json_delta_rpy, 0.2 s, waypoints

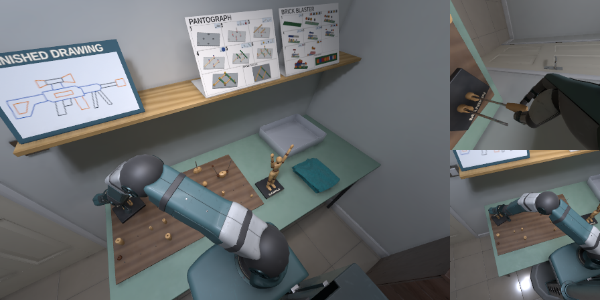R 627 445 193, 69 -9 -72, 12 99 -1, 7, tips 15 30 124, 16 60 125, 7 44 63. Base. Head -28 47. Camera 10 136 947, 61 -32 -73, -46 -89 0

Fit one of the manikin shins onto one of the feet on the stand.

{"arm": {"position": {"x": 0.1, "y": 0.2, "z": -31.0}, "rotation": {"roll": 0.3, "pitch": -0.4, "yaw": -0.2}, "grip": 0.00, "thumb": {"thumb_x": 1.4, "thumb_y": 10.1, "thumb_z": -2.5}, "index": {"index_x": 1.2, "index_y": -9.7, "index_z": -3.0}, "middle": {"middle_x": -0.1, "middle_y": 0.0, "middle_z": -0.1}}, "base": {"forward": 0.2, "left": 0.0, "turn_left": 0.0}}
